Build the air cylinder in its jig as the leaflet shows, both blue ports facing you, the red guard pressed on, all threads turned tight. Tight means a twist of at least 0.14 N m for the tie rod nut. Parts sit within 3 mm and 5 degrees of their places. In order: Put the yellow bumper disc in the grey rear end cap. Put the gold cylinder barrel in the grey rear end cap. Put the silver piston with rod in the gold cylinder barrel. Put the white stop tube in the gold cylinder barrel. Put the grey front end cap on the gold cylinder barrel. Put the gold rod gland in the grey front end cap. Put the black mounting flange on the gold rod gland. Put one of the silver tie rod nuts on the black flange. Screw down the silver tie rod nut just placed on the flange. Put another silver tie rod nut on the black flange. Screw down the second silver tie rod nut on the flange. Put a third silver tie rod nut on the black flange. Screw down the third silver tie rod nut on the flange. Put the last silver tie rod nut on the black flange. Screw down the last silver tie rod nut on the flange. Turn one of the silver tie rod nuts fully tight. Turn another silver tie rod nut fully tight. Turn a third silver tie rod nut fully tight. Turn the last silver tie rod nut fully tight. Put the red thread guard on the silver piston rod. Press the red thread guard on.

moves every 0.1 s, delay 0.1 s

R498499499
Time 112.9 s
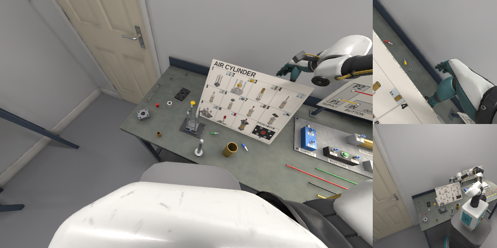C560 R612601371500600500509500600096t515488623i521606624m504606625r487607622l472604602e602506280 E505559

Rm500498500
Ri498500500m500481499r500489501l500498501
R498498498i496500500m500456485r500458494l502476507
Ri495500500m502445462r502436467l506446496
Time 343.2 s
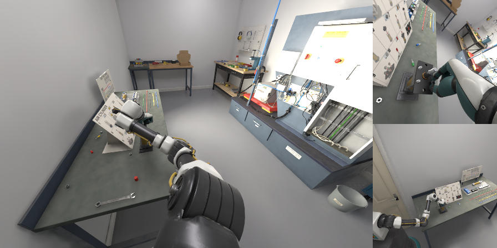C535 R435615412501600503510497599001t514534625i516557626m507544569r490542561l479541556e495600345 E426535

Rt501496500
Rt496497500i503503500
Rt491501500i508499500
Rt488504500i511496500
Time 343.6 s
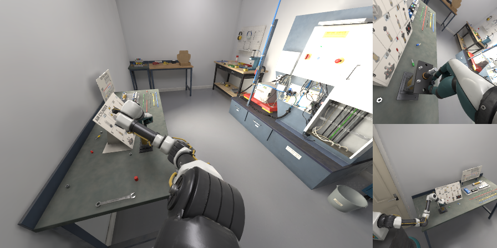C535 R435615412501600503510497599008t514530625i517562626m507544569r490542561l479541556e495600345 E426535

Rt491507500i508494500
Rt498508499i503493499
Rt506511498i497490497
Rt510512498i494487496
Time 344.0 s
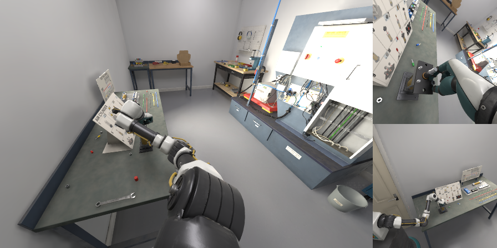C535 R435615412501600503510497599000t504536625i527556626m507544569r490542561l479541556e495600345 E426535

Rt511507499i496492497
Ri496492497
Ri497492497
Rt510508497
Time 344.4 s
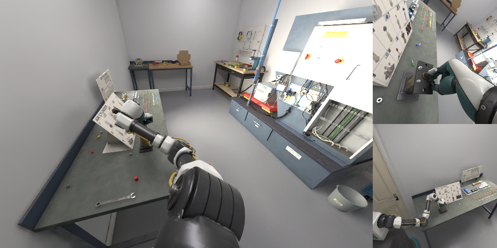C535 R435615412501600503510497599000t507538625i523554626m507544569r490542561l479541556e495600345 E426535

Rt510510497i497491496
Rt510511496i496490495
Rt510511496i497489495
Rt509512496i498488496
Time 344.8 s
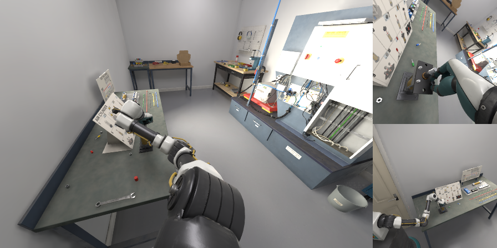C535 R435615412501600503510497599000t510536625i520556626m507544569r490542561l479541556e495600345 E426535

hold
Rt504500500i499501500
Rt503497500i499504500
Rt502496499i499505499
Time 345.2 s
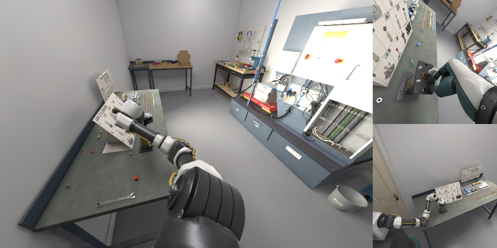C535 R435615412501600503510497599002t514534625i516558626m507544569r490542561l479541556e495600345 E426535

Rt498497499i501503499
Rt493499500i506501500
Rt489503500i510497500
Rt489506500i510495500
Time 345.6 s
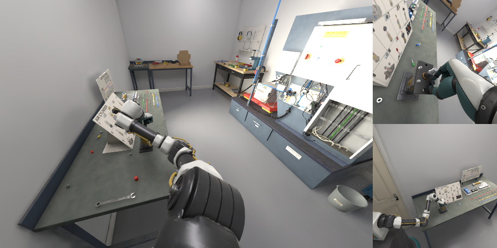C535 R435615412501600503510497599007t513530624i518562626m507544569r490542561l479541556e495600345 E426535

Rt495507500i505493500
Rt503509500i499491499
Rt509511499i495488497
Rt510511498i495488496
